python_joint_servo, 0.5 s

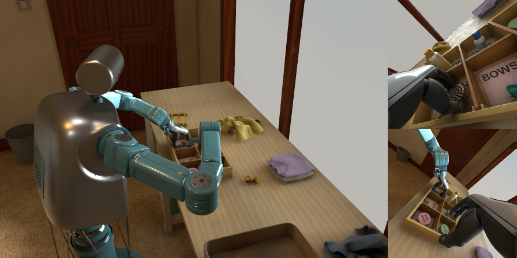R joints 87 72 -69 130 92 -50 -4, 455 -174 172, 8 15 -98, 49 85 18, 54, tips 15 12 124, 21 81 125, 4 82 125. L joints 77 35 -82 121 29 -90 84, 508 108 34, 0 0 -100, -100 -4 0, 35, tips 15 -21 124, 24 -71 126, 6 -70 125. Torso joints 182. Base. Camera -160 -1143 915, 45 75 -48, 85 -53 -3
right.servo_j([1.520, 1.249, -1.202, 2.269, 1.601, -0.872, -0.061])
right.gripper.move(0.054)
right.move_thumb(0.015, 0.012, 0.124)
right.move_index(0.021, 0.081, 0.125)
right.move_middle(0.004, 0.082, 0.125)
left.servo_j([1.338, 0.618, -1.431, 2.109, 0.515, -1.579, 1.461])
left.gripper.move(0.035)
left.move_thumb(0.015, -0.021, 0.124)
left.move_index(0.024, -0.071, 0.126)
left.move_middle(0.006, -0.070, 0.125)
torso.move(0.182)
base.move(0.000, 0.000, 0.000)

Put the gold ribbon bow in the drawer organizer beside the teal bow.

right.gripper.move(0.055)
right.move_thumb(0.015, 0.011, 0.124)
left.gripper.move(0.043)
left.move_thumb(0.015, -0.017, 0.124)
left.move_index(0.024, -0.076, 0.126)
left.move_middle(0.006, -0.075, 0.125)
